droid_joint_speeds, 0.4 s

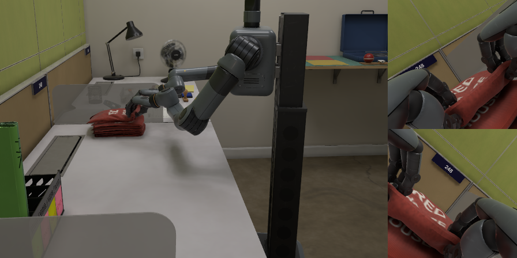R joints -1 60 -14 110 -163 25 -137, 585 -272 846, 53 6 -85, 84 11 53, 5, tips 17 37 122, 24 58 125, 6 59 125, -13 52 121. L joints 33 13 -67 87 -32 -55 85, 571 -146 848, 50 -22 -84, -83 18 -53, 4, tips 18 -40 121, 25 -61 124, 6 -61 124, -13 -56 121. Torso joints 633. Base. Camera 65 1740 1364, 12 -95 -29, -99 -12 0

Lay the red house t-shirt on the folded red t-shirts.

[-0.17, -0.21, 0.14, 0.01, -0.04, -0.09, -0.20, 1.00, 0.000, 0.000, 0.000, 0.000, 0.000, 0.000, 0.000, 0.000, 0.000, 0.000, 0.000, 0.000, -0.05, 0.02, -0.03, 0.00, -0.14, 0.02, 0.10, 1.00, 0.000, 0.000, 0.000, 0.000, 0.000, 0.000, 0.000, 0.000, 0.000, 0.000, 0.000, 0.000, -0.002, 0.000, 0.000, 0.000]
